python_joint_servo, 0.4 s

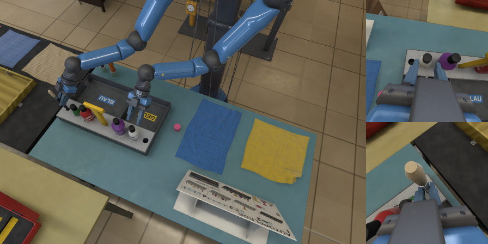R joints 35 31 68 6 -60 -9, 647 -594 952, 57 -30 -77, -46 -89 0, 15. L joints -46 35 71 -28 -74 42, 614 -189 1007, 66 -4 -75, -7 -100 0, 41. Torso joints 737. Base. Camera 973 182 1911, -43 -16 -89, -38 92 2
right.servo_j([0.617, 0.547, 1.183, 0.100, -1.039, -0.155])
right.gripper.move(0.015)
left.servo_j([-0.797, 0.603, 1.242, -0.482, -1.292, 0.730])
left.gripper.move(0.041)
torso.move(0.737)
base.move(0.000, 0.000, 0.000)

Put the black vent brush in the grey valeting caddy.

right.servo_j([0.649, 0.463, 1.281, 0.130, -1.026, -0.192])
right.gripper.move(0.000)
left.servo_j([-0.797, 0.603, 1.241, -0.481, -1.291, 0.730])
